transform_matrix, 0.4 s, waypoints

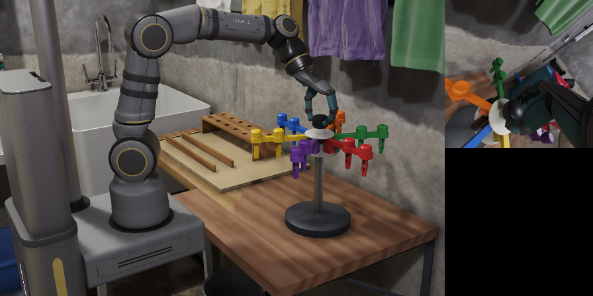R 455 -153 269, -1 1 -100, 26 -97 -1, 33, tips 11 16 104, 17 63 105, 3 61 105. Base. Camera -318 -1054 632, 46 82 -34, 86 -50 -3
matrix: 0.965 0.261 -0.009 0.455 0.261 -0.965 0.012 -0.153 -0.006 -0.014 -1.000 0.269; gripper: 0.033; thumb: 0.011 0.016 0.104; index: 0.017 0.063 0.105; middle: 0.003 0.061 0.105
base: 0.000 0.000 0.000

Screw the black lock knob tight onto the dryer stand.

matrix: 0.379 0.925 -0.007 0.456 0.925 -0.379 0.008 -0.153 0.004 -0.010 -1.000 0.270; gripper: 0.043; thumb: 0.012 0.011 0.104; index: 0.018 0.067 0.105; middle: 0.003 0.066 0.105
base: 0.000 0.001 0.000
